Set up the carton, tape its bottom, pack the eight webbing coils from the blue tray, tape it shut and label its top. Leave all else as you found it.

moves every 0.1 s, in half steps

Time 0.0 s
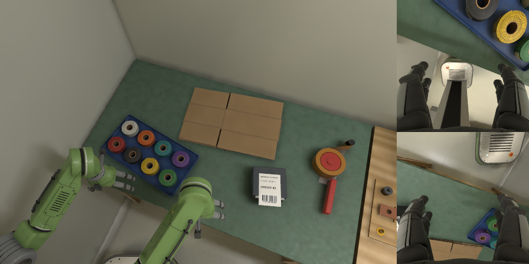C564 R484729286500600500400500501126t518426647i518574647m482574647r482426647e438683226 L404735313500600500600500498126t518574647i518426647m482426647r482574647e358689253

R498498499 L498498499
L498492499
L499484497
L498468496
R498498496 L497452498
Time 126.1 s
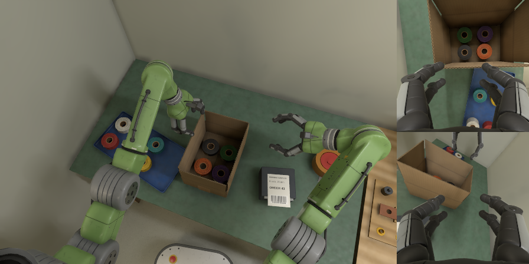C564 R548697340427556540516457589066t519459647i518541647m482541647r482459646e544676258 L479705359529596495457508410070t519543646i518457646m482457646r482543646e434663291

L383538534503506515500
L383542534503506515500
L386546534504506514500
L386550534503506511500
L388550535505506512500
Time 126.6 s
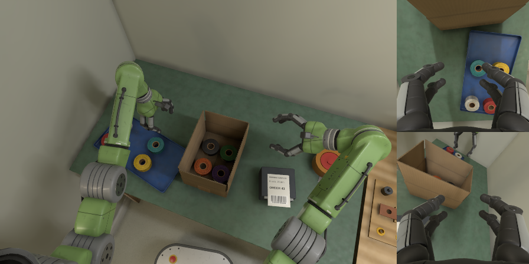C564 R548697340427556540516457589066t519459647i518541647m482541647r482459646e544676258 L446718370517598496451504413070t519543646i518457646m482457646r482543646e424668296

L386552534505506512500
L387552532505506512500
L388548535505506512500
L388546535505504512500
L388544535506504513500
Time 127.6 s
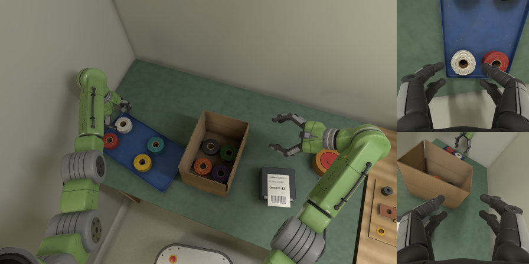C564 R548697340427556540516457589066t519459647i518541647m482541647r482459646e544676258 L399738385501600499443500418070t519543646i518457646m482457646r482543646e407673308

hold
L502498497
L499502497
L499512497
L498524496
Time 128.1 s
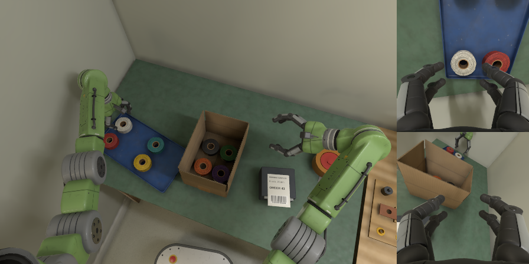C564 R548697340427556540516457589066t519459647i518541647m482541647r482459646e544676258 L400740385501600500443500418070t519543646i518457646m482457646r482543646e407673307

L499540495
L497552494
L499550495
L498540496
L499528497
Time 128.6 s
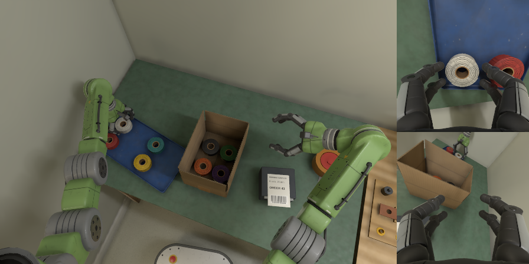C564 R548697340427556540516457589066t519459647i518541647m482541647r482459646e544676258 L399752384501600500443500418070t519543646i518457646m482457646r482543646e406677308

L499518497
hold
hold
L500498496
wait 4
L502498497
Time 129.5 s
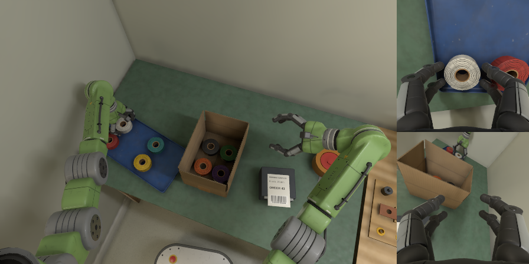C564 R548697340427556540516457589066t519459647i518541647m482541647r482459646e544676258 L399753384501600500443500418070t519543646i518457646m482457646r482543646e406677308

hold
L500498496
hold
hold
Lt500494500i500506500m500506500r500494500
Lt500488500i500511500m500512500r500489500
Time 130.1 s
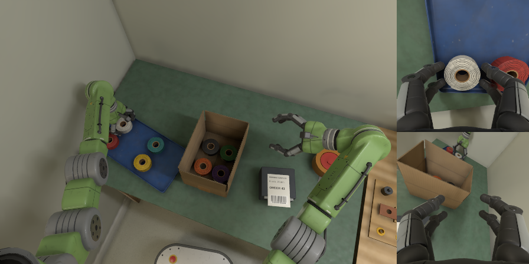C564 R548697340427556540516457589066t519459647i518541647m482541647r482459646e544676258 L399753384501600500443500418065t519540646i518459647m482459646r482541646e407677308

Li500512500m500512500r500488500
Lt500497500i500505500m500505500r500495500
Lt500494499i500510499m500508499r500493499
Lt500489498i500516497m500514497r500487497
L499490497i500517497r500486497
L499478497i500516497
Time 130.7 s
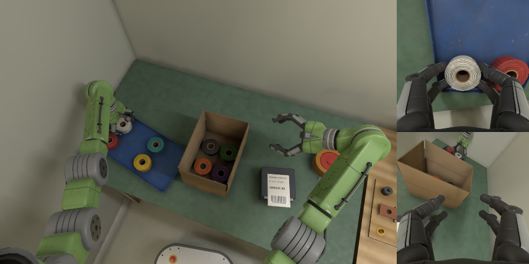C564 R548697340427556540516457589066t519459647i518541647m482541647r482459646e544676258 L399753384501600500443500418056t519536647i518464647m482466646r482534646e407677308

L507460492e506504490
L521442484501498498500i500515497e511512481
Re501500503 L543436469502496497500e521516468
L571442453505496496500
L591450442504496493500
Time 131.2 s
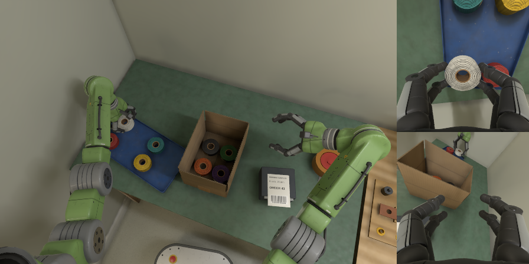C564 R548697340427556540516457589066t519459647i518541647m482541647r482459646e544676258 L408740379502600503445503417055t519536647i518464647m482466646r482534646e410682300

L598450441504494493500
L596442445504494493500
L595438446502494492500
L593432450502494489500
L592430452501494491500
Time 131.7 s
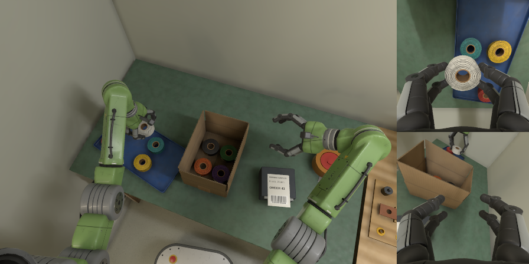C564 R548697340427556540516458589066t519459647i518541647m482541647r482459646e544676258 L433724365508599508450511414055t519536647i518464647m482466646r482534646e419682286

L591428451502496492500
L592428449503496490500
L594432448502494489500
L595438446501494491500
L597448443501494491500
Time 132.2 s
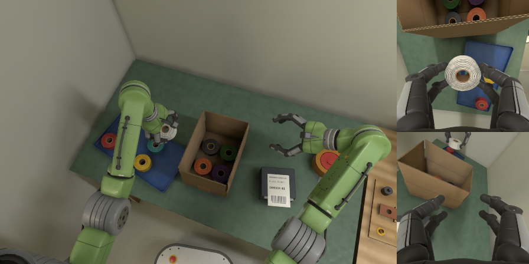C564 R548697340427556540516458589066t519459647i518541647m482541647r482459646e544676258 L455708354514598511455516412055t519536647i518464647m482466646r482534646e426675277

L600460438500494488500e528492472
L601474433501494487500e525506473
Re501494503 L599484432500494488500e525514473
Re499488502 L583492439501494491500e524518479
Re500490500 L558496455500496493500e517518487
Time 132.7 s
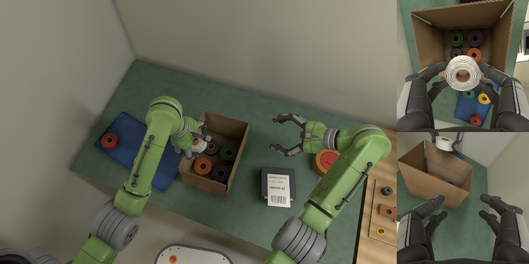C564 R548697340427556540516457589066t519459647i518541647m482541647r482459646e544676258 L483700336522596514462522410055t519536647i518464647m482466646r482534646e433676269

L532500472499498495500
L511500488
L499500497
hold
L498498499501500498500
